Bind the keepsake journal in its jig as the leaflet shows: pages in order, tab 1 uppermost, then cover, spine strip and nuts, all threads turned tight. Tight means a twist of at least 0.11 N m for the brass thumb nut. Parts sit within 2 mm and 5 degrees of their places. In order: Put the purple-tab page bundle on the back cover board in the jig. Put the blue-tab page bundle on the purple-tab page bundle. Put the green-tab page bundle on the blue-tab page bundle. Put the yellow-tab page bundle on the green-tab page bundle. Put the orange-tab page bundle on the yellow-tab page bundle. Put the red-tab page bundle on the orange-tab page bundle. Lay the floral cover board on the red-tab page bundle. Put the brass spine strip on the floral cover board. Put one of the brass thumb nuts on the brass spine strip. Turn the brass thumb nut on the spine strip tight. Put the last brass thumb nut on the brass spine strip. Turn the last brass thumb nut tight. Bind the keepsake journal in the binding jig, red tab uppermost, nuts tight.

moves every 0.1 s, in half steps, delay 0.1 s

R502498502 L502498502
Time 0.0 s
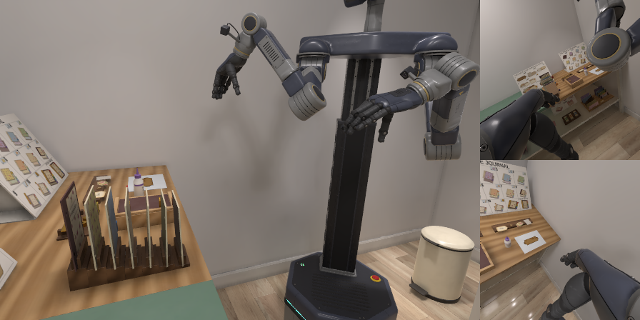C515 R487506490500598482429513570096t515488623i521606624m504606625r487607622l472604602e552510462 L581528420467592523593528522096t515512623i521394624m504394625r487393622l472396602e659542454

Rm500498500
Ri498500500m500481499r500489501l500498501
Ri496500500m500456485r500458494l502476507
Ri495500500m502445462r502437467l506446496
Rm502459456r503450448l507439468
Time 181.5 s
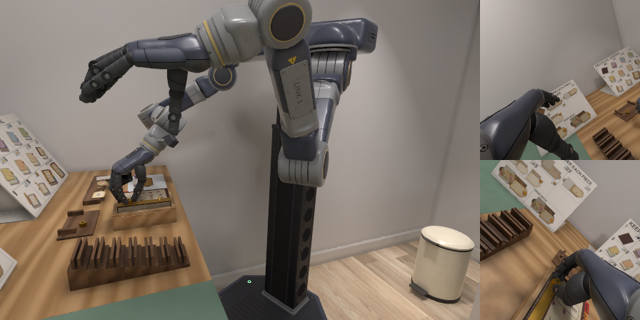C515 R426575416494600496415493448008t513535623i524557625m508559626r490543556l478542551e419529504 L461510346454587517588544516096t515512623i521394624m504394625r487393622l472396602e533537380

R500500502500538500500
R502500502500540500500t509522491m498486493
R502500502502540500500
R502500502502538500500e516506454
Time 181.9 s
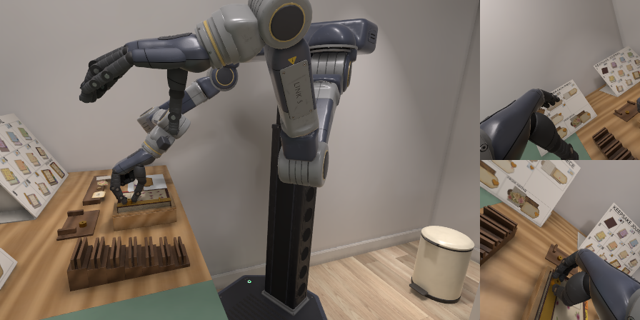C515 R426575416494600498404493473008t514534624i524557625m508558626r490543556l478542551e421532496 L461510346454587517588544516096t515512623i521394624m504394625r487393622l472396602e533537380

R502500502500538500500
R502500502500536500500
R502498504500524500500
hold
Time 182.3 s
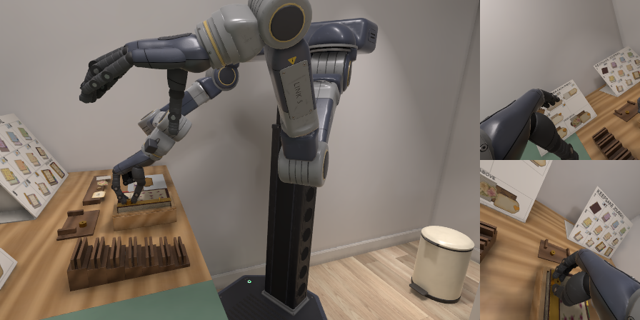C515 R426575416493600501400493503008t514534624i524557625m507558626r490543556l478542551e425534487 L461510346454587517588544516096t515512623i521394624m504394625r487393622l472396602e533537380

hold
Rt506517494i498490496m498490495
Rt502506499i499497499m499496499
Rt500499500i500501500m500501500
R500500502t500498500i499502500m501502500
Rt501497500i500503500m501503500
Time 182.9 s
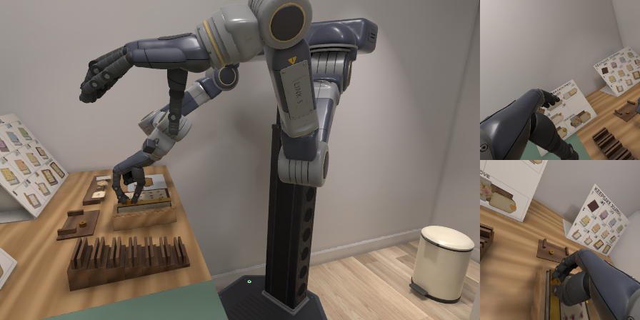C515 R426575416493600501400493505010t514533624i525558626m507559626r490543556l478542551e426535486 L461510346454587517588544516096t515512623i521394624m504394625r487393622l472396602e533537380

Rt501496500i500504500m501504500
Rt501493500i500508499m500507499r500498504l501498503
Rt501493500m499505499r500499504l501497504
Rt501493501i499504500r500498507l500499504
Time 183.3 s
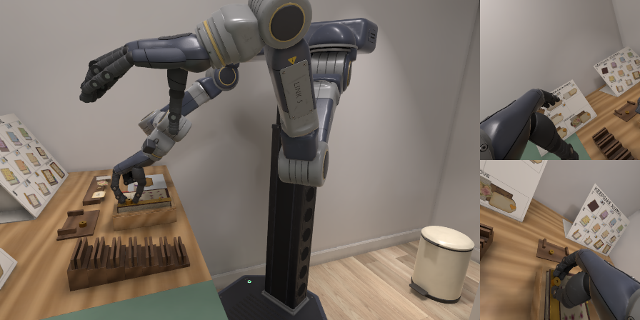C515 R426575417493600501400493505019t515529624i525563625m508564626r490542557l478542551e426535486 L461510347454587517588544516096t515512623i521394624m504394625r487393622l472396602e533537380

Rr500500504l500499502
R502498502500494500500r500500504l500500502
R502498502500468500500i500499500r500500502
R500496502500442500500r500500502l500500502e469482558
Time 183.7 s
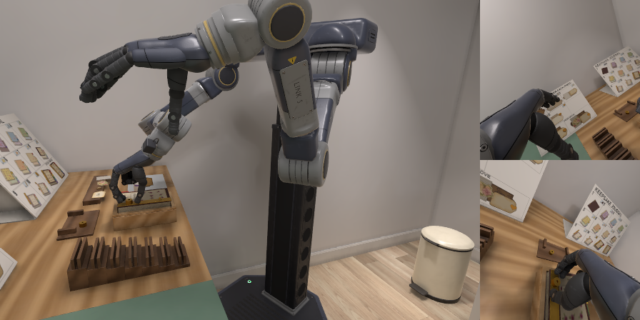C515 R426575417493600501400493503028t515524624i524567625m507567625r490541563l478540556e425535487 L461510347454587517588544516096t515512623i521394624m504394625r487393622l472396602e533537380

R500496504500430502500r500500502
R500498504498426502500t499502500l501500502e467470580
R500498504498426500500t499504500r500499501
R500498504500426500500
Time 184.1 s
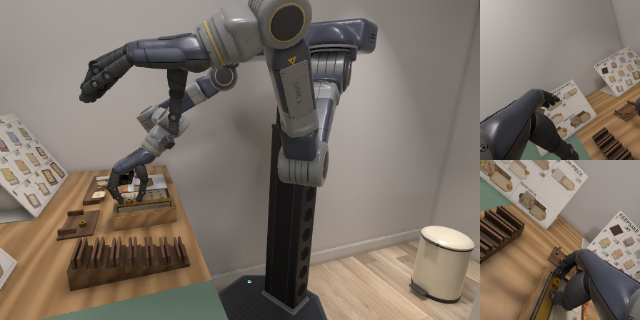C515 R426574416493600497411493455028t516523625i524566625m507567625r490541565l478540558e419530501 L461510347453587517588544516096t515512623i521394624m504394625r487393622l472396602e533537380

R500498502500426500500t500503500l500499501e479452572
R500498502500426500500
R502498502500426498500
R502498502500426498500e476416526
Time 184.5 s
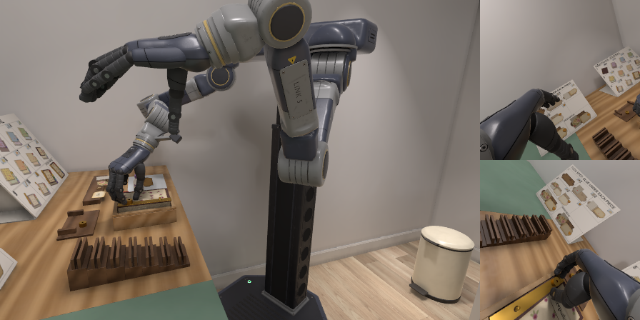C515 R426575417496600495449493414024t515527625i524566625m507567625r490540566l478539559e414520516 L461510347454587517588544516096t515512623i521394624m504394625r487393622l472396602e533537380

R498496500498436500500
R496496500498446500500
R498496500498452498500
R498496498498454500500
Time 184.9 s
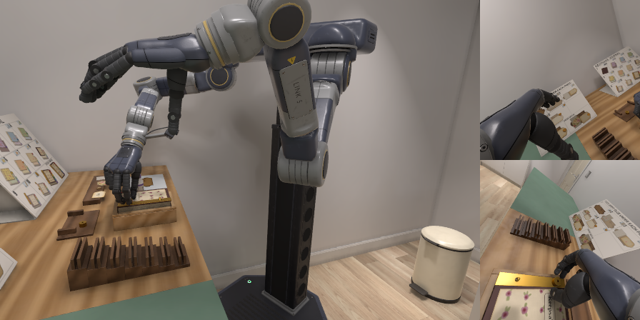C515 R426575417499600494495494400024t515527625i524566625m507567625r490540566l478539559e410502519 L461510347454587517588544516096t515512623i521394624m504394625r487393622l472396602e533537380

R498498498500454502500e504530498
R500498498500454500500
R502500502500444498500
R502500502500432500500
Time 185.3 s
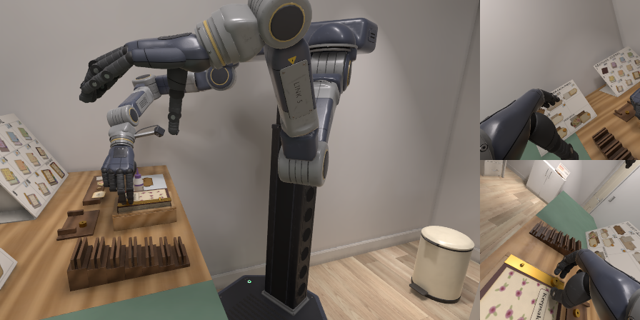C515 R425574417502600494529494405024t515527625i524566625m507567625r490540566l478539559e410504519 L461510347454587517588544516096t515512623i521394624m504394625r487393622l472396602e533537380

R502500500498426498500
R500500498494426496500
R500500500494450496500
R502502502498480500500
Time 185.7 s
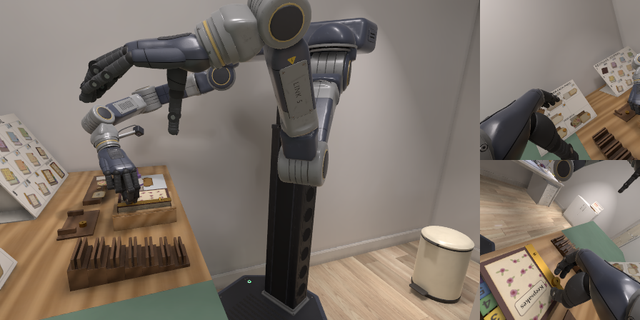C515 R425574416507600494573490433024t515527625i524566625m507567625r490540566l478539559e412514510 L461510347454587517588544516096t515512623i521394624m504394625r487393622l472396602e533537380

hold
hold
hold
hold
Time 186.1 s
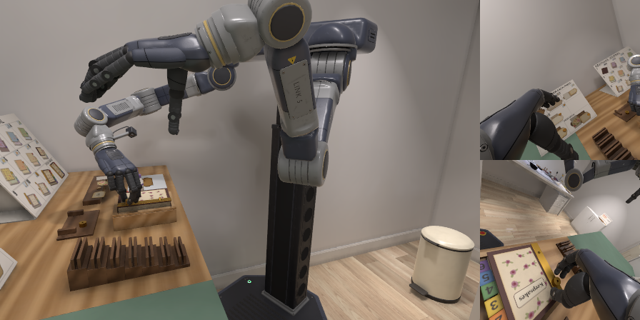C515 R425575417508599493579489440024t515527625i524566625m507567625r490540566l478539559e412515507 L461510347454587517588544516096t515512623i521394624m504394625r487393622l472396602e533537380

Rt500505500i500496500m500495500
R504498502500504500500
R504498502500516500500t500505500i500495500m500495500e498494516
R502498504500530500500t500505500i500495500m500495500
R502498504500538500500t500500499i500495500m500495500
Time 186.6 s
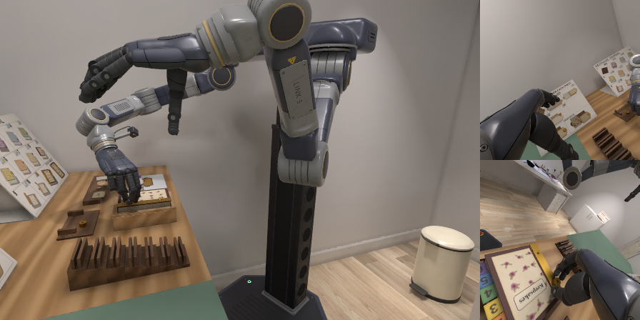C515 R426575416508599493576490435015t515532625i524562625m507562625r490540566l478539559e412514509 L461510347454587517588544516096t515512623i521394624m504394625r487393622l472396602e533537380

R504500502500540500500t500502499i500499500m500499500
R504500504500538500500t501511497i499497499m499496498r500500499l501501499e500488530
R502498504498538500500t503520493i498493497m499492495r500500497l501501497
R504498502498538500500t503525491i498490496m499488494
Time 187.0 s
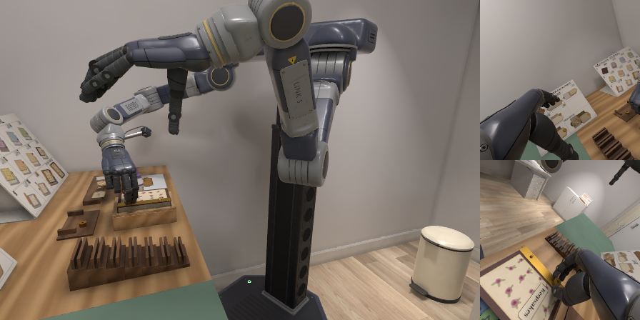C515 R426575417506600492557490418013t515532624i524559626m507560626r490540566l478539559e412513517 L461510347454587517588544516096t515512623i521394624m504394625r487393622l472396602e533537380

R504498500500538500500t504522491i498490496r500500497l501500497e494470514
R502498500500540500500i498490496r500500497l500500498
R502498500500540500500m499488494l500500498
R504498500500538500500r500500497l500500498
